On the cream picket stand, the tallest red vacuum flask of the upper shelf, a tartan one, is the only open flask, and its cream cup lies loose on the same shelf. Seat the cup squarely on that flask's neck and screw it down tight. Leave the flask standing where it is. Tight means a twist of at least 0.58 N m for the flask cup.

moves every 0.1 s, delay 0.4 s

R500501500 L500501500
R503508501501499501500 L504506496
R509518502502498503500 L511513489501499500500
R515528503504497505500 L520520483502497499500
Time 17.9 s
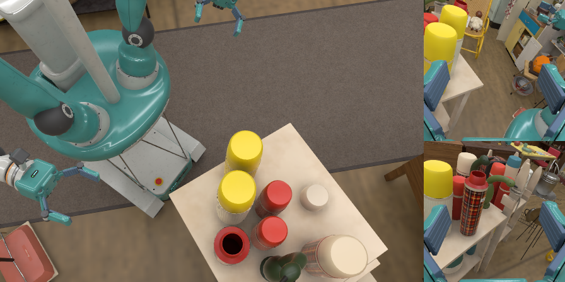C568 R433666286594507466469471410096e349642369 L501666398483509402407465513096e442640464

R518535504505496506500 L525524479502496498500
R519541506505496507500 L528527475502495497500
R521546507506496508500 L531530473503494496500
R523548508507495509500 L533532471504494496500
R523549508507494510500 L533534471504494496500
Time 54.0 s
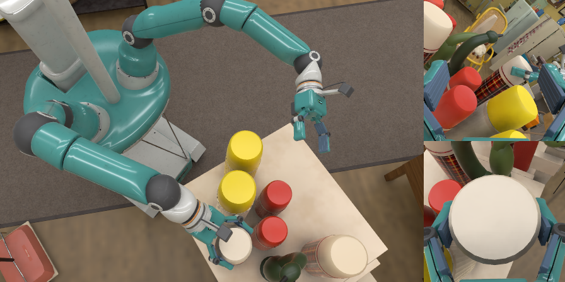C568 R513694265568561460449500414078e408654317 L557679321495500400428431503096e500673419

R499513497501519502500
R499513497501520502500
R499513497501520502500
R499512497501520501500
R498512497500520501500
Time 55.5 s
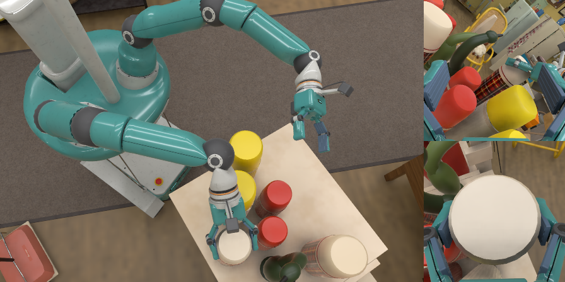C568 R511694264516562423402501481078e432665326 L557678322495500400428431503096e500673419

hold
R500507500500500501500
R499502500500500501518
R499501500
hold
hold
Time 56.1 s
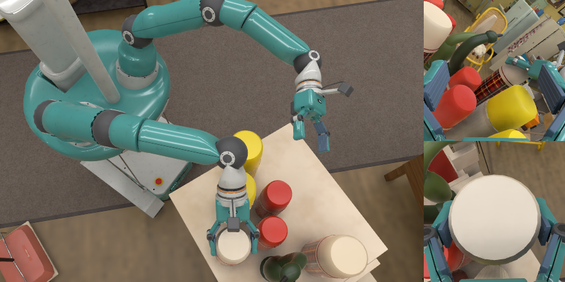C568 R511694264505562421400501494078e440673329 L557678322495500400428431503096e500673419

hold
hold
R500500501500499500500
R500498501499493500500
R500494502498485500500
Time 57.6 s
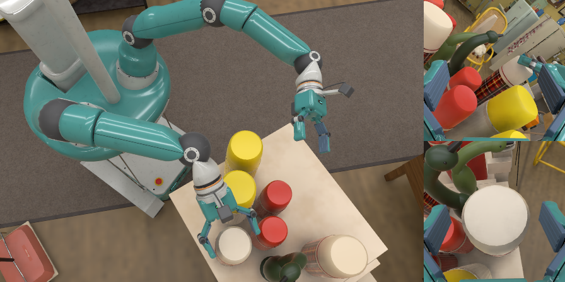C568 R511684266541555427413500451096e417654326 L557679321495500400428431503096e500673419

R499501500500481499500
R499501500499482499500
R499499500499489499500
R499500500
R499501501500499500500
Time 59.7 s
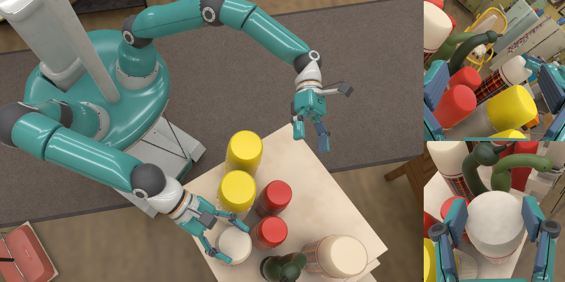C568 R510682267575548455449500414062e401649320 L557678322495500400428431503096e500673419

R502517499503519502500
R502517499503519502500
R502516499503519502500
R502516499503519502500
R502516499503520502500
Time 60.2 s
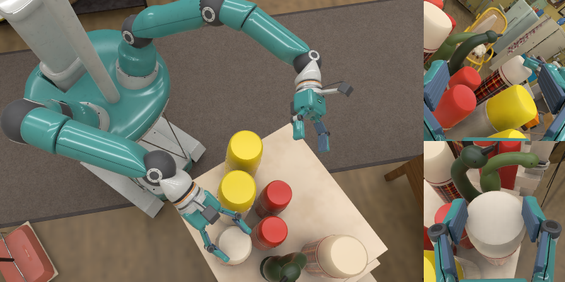C568 R511682267565547441433500426063e404649322 L557678322495500400428431503096e500673419

R502516499503519501500
R503516500503519501500
R503516500503520501500
R503516500503520501500
R503516499503519500500
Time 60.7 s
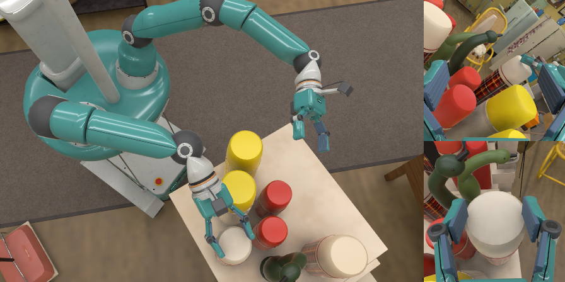C568 R511682267542547423412500452063e415652326 L557678322495500400428431503096e500673419

R503516499503518500500
R502516499503512500500
R502516500
hold
hold
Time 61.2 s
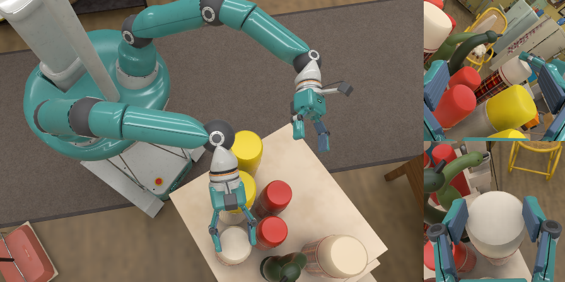C568 R511682267514547413401500484064e431662330 L557678322495500400428431503096e500673419

R501512500
R500508500504500500500
R500507500503494500500
R500507500502488500500
R499507500502484500500
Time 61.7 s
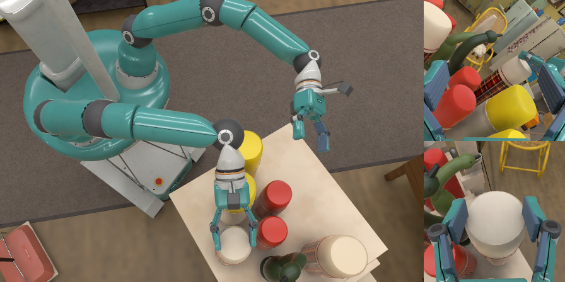C568 R511682267509547412400500490063e437667332 L557678322495500400428431503096e500673419

R499507500502483500500
R500507499502483501500
R500507499501483501500
R500507500501482500500
R500507500501482501500
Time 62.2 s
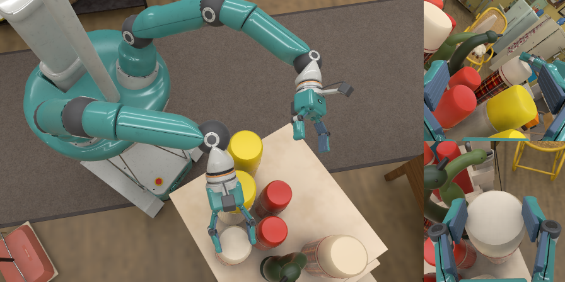C568 R511682267524549416404500473063e428660330 L557678322495500400428431504096e500673419

R500507500502482501500
R500507499502483501500
R499507500501483501500
R499506500501484501505
R499501500501489500500
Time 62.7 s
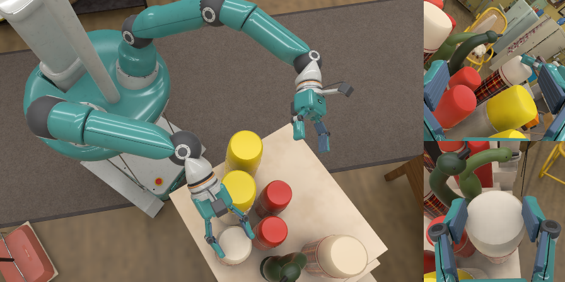C568 R511682267548549427417500445063e414652326 L557678321495500400428431503096e500673419

R499495500501495500500
R500494500500493500500
R499496501500489500500
R497500500500487500500
R499500500500487500500
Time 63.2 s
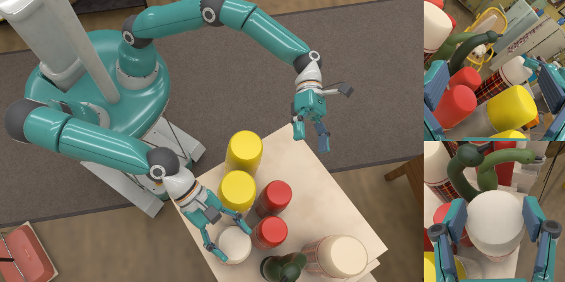C568 R510682267564550442432500426067e405649323 L557679321495500400428431503096e500673419

R500501500500492500500
hold
hold
R499500501500500500495
R499501501
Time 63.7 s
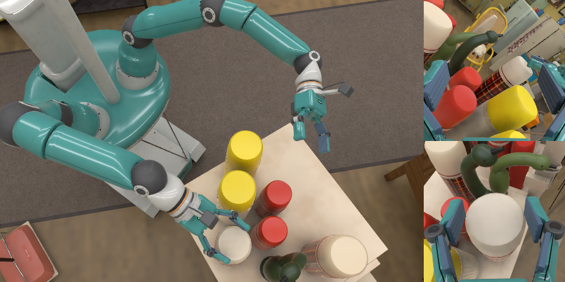C568 R510680267574550455448500415068e401649321 L557679321495500400428431503096e500673419

hold
hold
hold
hold
R499503500
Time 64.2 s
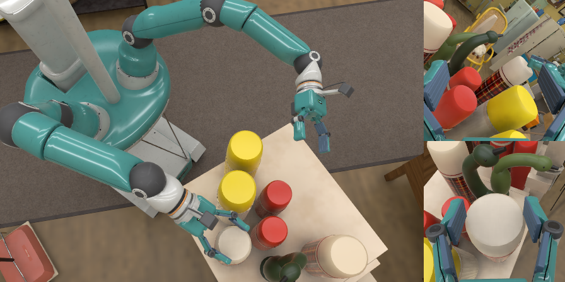C568 R510680267574550455448500414063e401649321 L557679321495500400428431503096e500673419

R499506500
R499511500
R500512500
R500511501
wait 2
R501514500
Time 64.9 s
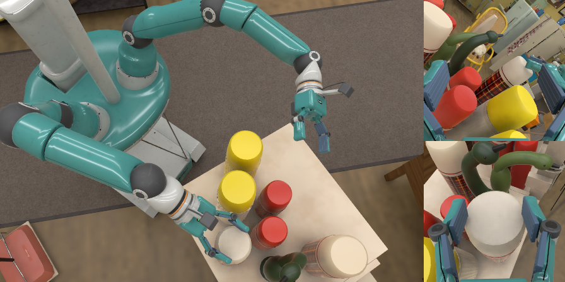C568 R510682267574550455448500414063e401649320 L557679321495500400428431503096e500673419

R501517500501501502500
R501518500502507503500
R501518500502514503497
R502518500502518503508
R503518499503520503500
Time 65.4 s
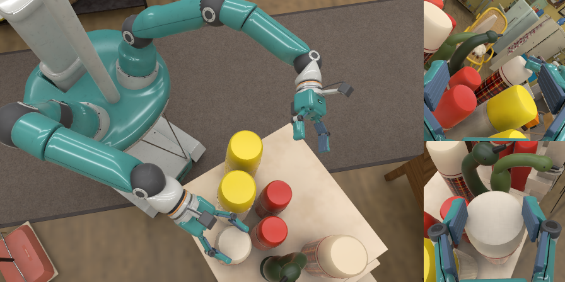C568 R510682267575548455448500414063e400649320 L557678322495500400428431503096e500673419

R503517499503520503500
R503517498503520502500
R502517498503520502500
R502517499503520502500
R502517499503519501500
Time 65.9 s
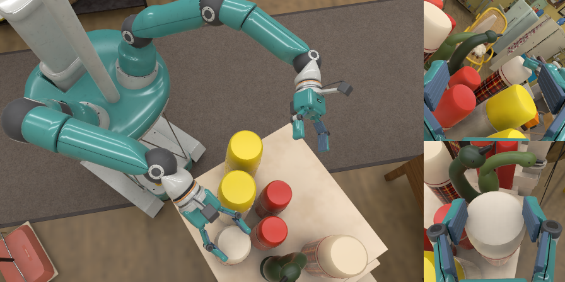C568 R510682267563547439431500428064e405649323 L557678322495500400428431503096e500673419

R502517499503519501500
R503517499503520501500
R503517500503520501500
R503517500503520501500
R503517500503518501500
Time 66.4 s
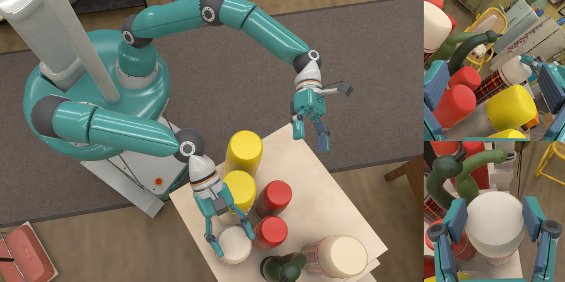C568 R511682267540547421411500455064e417653327 L557678322495500400428431503096e500673419

R503517499503512500500
R502517499503505500500
hold
hold
R501512499
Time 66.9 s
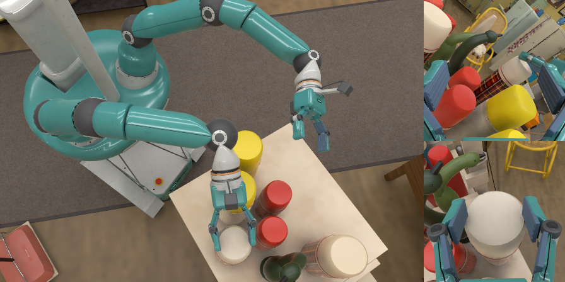C568 R511682267511548413401500487064e435665331 L557678322495500400428431503096e500673419

R500508499504500500500
R500507499503493500500
R500507499502486500500
R499507500501482501500
R499507500501481501500
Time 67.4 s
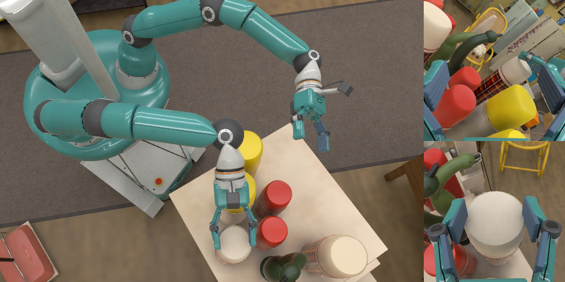C568 R511682267508548412400500490063e437667332 L557678322495500400428431503096e500673419

R500508499502481501500
R500508499502481501500
R500508500501481501500
R499508500501481501500
R499508499501481501500
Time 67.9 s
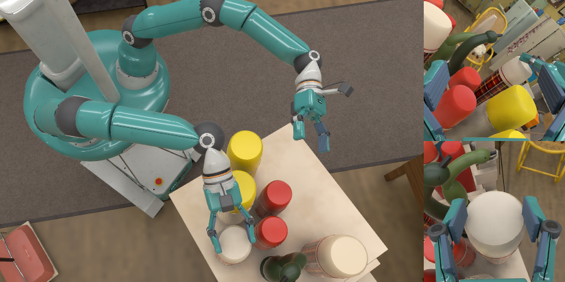C568 R511682267528549417405500468063e424657329 L557678321495500400428431504096e500673419

R499508499502481501500
R500508499502481501500
R501509500501481501500
R500509500501481501500
R500507499501483501510
